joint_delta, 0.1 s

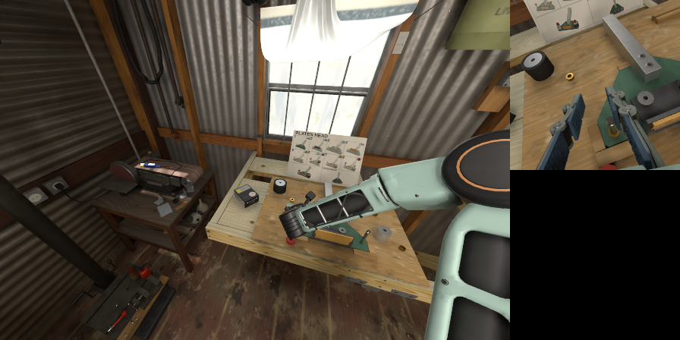R joints 4 43 54 129 -124 60 -47, 516 270 124, 77 9 -63, 11 -99 0, 37. Torso joints 412. Base. Camera -6 181 688, 69 43 -58, 53 -85 0

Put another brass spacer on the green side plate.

R472548474407506473443517 T501 B500500500
